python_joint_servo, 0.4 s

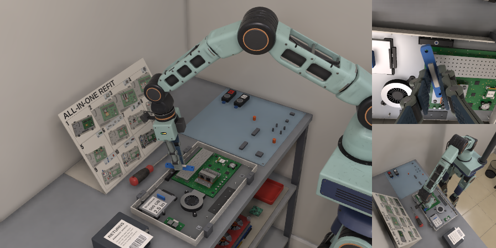R joints -23 55 -5 78 5 57 -5, 544 175 85, -17 -7 -98, 36 -93 0, 15. Torso joints 443. Base. Camera -136 1072 1077, 47 -65 -60, -83 -56 -3
arm.servo_j([-0.393, 0.957, -0.096, 1.368, 0.081, 1.000, -0.085])
arm.gripper.move(0.015)
torso.move(0.443)
base.move(0.000, 0.000, 0.000)

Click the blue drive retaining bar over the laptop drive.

arm.servo_j([-0.527, 1.048, -0.108, 1.178, 0.169, 1.093, 0.251])
arm.gripper.move(0.007)
